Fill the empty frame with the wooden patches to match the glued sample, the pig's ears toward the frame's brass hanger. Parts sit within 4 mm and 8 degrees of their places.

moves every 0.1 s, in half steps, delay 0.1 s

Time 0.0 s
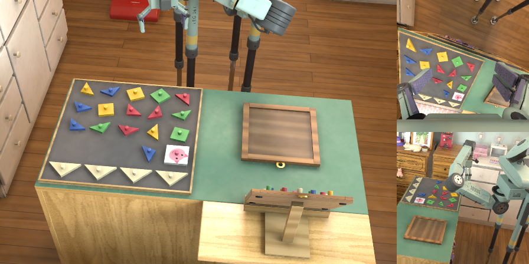C548 R481758589500600500597500525120e563729568

hold
B500498498
B500493492
B500485483
B499477474
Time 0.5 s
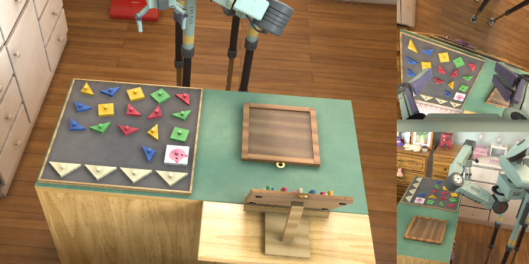C548 R478758589500600500597500523120e561729568

B499470467
B499466461
B498462457
B498460454
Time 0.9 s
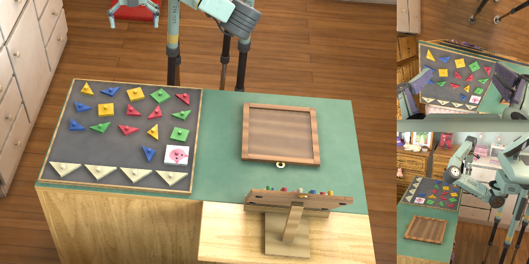C548 R454758592500600500599500513120e537729563

B498460454
B498461455
B498463458
B499467463
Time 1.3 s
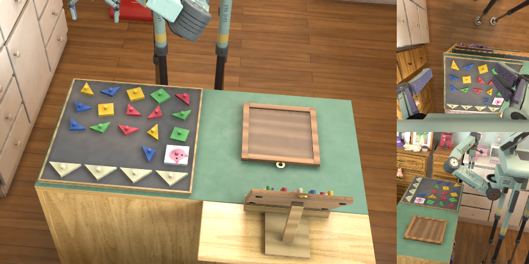C548 R423758601500600500600500500120e502729561

B499472468
B500479476
B500487484
B500494493
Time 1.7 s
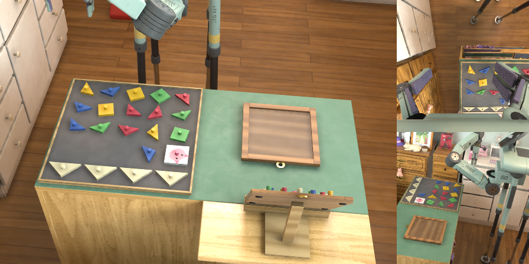C548 R404758608500600500600500492120e477729562

hold
hold
hold
hold
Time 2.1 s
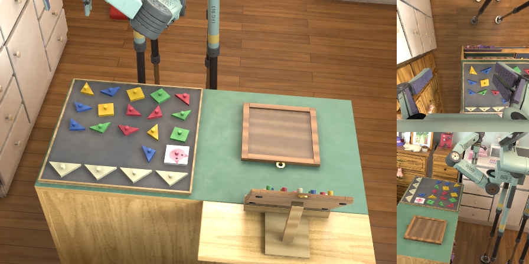C548 R404758609500600500600500491120e474729562

hold
R503502498
R509506491e516500499
R516512481500502500500e533498499
R527520472498504501500e552498498
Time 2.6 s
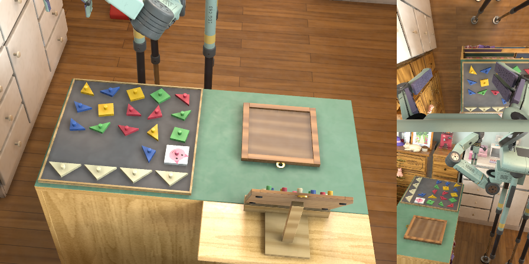C548 R405759607500600500600500491120e475729562

R536528465498504501500e567500497
R547534460498506501500e583500500
R555536457500506500500e592500506
R563540458499506498500e601496515
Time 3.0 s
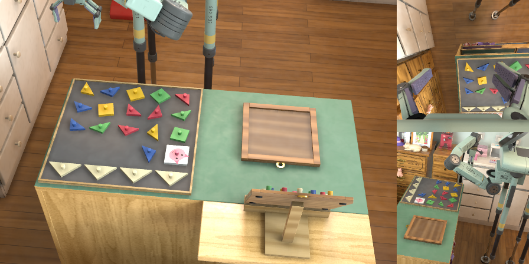C548 R413765600499600499599501487120e488729562

R569544462499506498500e604496523
R571546465500508500500e604498530
R568542472502508499500e596500533
R564538480502506499500e584498536
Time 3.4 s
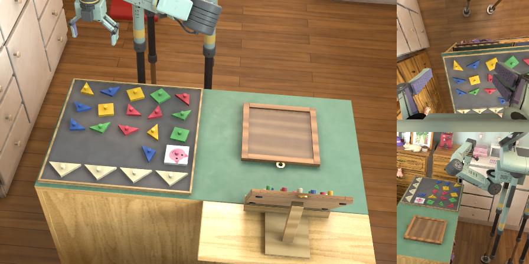C548 R427774592499600499598501482120e510729566

R555534488502504499500e572496537
R548530491502504499500e558496535
R537522494e544498528
R524514496499502498500e527498518
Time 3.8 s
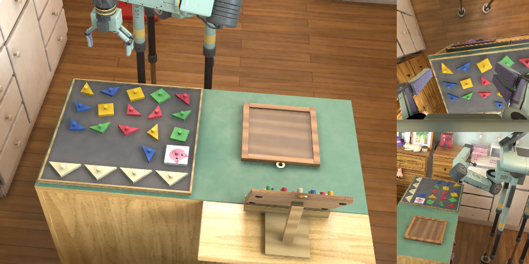C548 R438781590500600500598500479120e526729573

R512506499e511498509
Re502498503
hold
hold
R503502498502500499460
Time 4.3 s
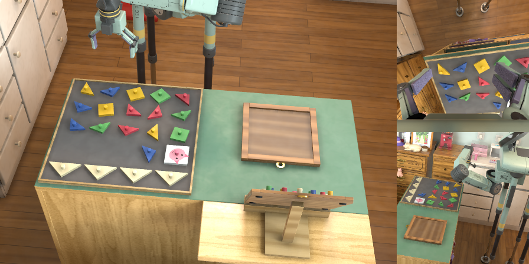C548 R440782589500600499598500478120e529729576

R516508489502502499460e513530491
R532518475501506502460
R554528462501506502460
R576536455500508500460
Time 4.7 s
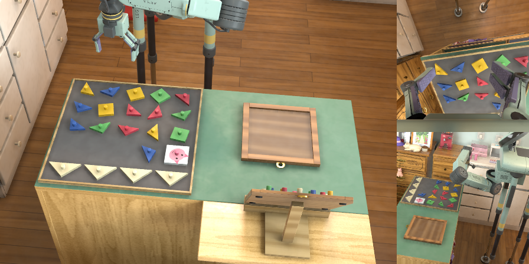C548 R443784587500600500597500476107e532734575

R587540456499508498460
R587542461499508498460e581560556
R590542461499508498460e579538574
R586540462499508498460e570510586
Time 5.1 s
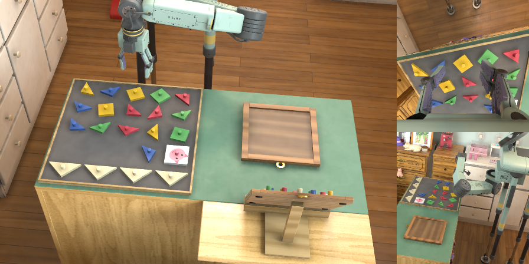C548 R460792578500600501596501471071e549748584

R571536465499508498463e548506569
R555534471499506498500e533518548
R530528484e519520523
R514522492500502500500
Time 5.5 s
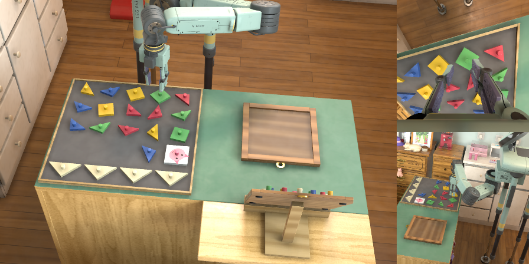C548 R475800571500600501594500465034e561752598

R503518498
R500516500
R500510500
hold
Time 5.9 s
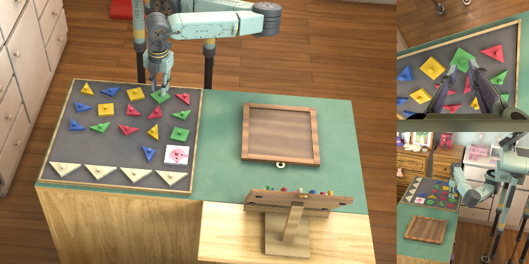C548 R477805570500600501593501465025e562755599

hold
R501506509
R500514514499500498500
R501522512
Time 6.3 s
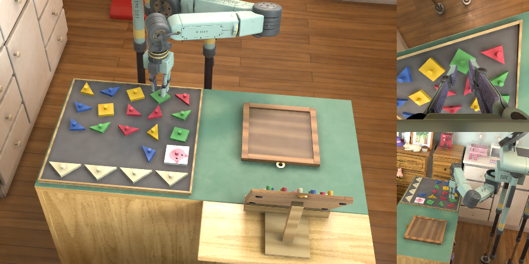C548 R477806571500600501594500465025e562755599

R501524504500500500494
R501522502
R500514500
R500508500
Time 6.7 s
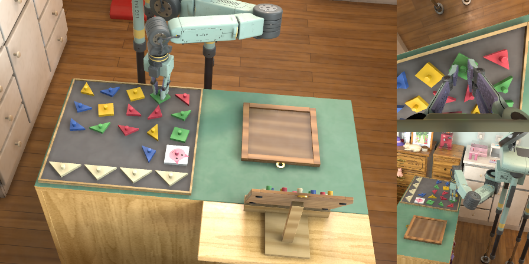C548 R478810572500600501594500465019e563758600

hold
hold
R500500500500500500482
hold
hold
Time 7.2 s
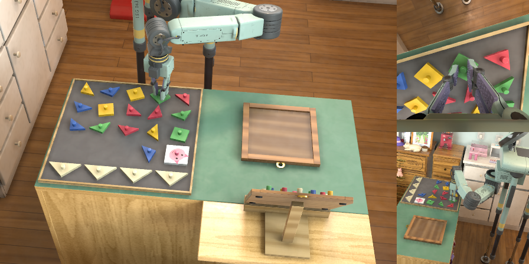C548 R477811572500600500594500465018e563758600

hold
hold
hold
hold
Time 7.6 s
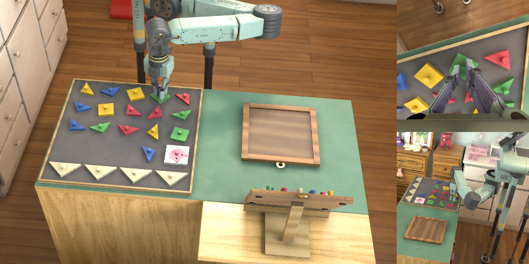C548 R477811572500600500594500465011e563758600

hold
hold
hold
R500474500
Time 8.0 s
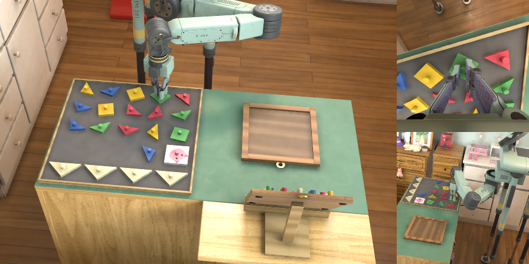C548 R477811572500600500594500465010e563758600

R503450498500498500500
R521442485500492500500
R544452469500484500500
R573468447500476500500e518464558
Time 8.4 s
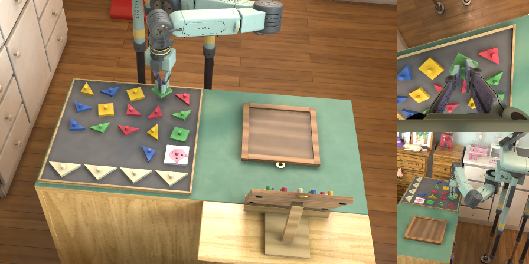C548 R480801570500600500595500468010e563755601

R592484433502472499500e520464564
R604494425499472498500e518484553
R607500423499472498500
R605500424499472498500
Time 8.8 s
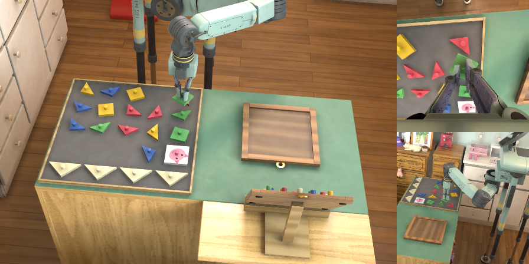C548 R499798556499600501599501487010e567750613

R604500425499472498500
R604500425498470497500
R605502424499470498500
R604502422499472498500
